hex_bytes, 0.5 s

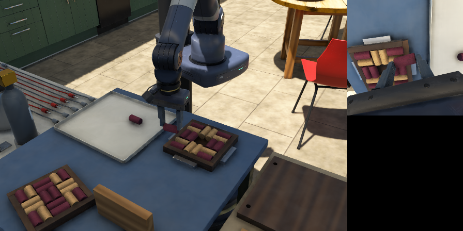R -28 597 842, 1 100 0, -90 1 43, 47. Base. Camera 692, -2 56 83, 100 3 0

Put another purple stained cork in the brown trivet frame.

6904349288127FE9C99DD800800800
